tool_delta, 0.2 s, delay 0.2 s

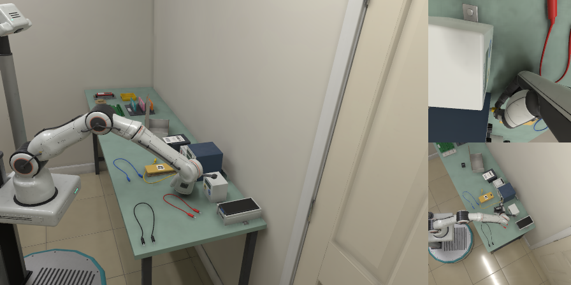R -45 915 1469, 1 13 99, -25 96 -13, 0, tips 17 55 175, 23 78 178, 9 63 90, -14 59 81, -29 54 76. Base. Camera 962, 4 44 90, 100 -9 0

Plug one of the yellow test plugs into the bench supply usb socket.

R504498502500500500500t510538482i509462480m500500500r500500499l501500501 B500500500
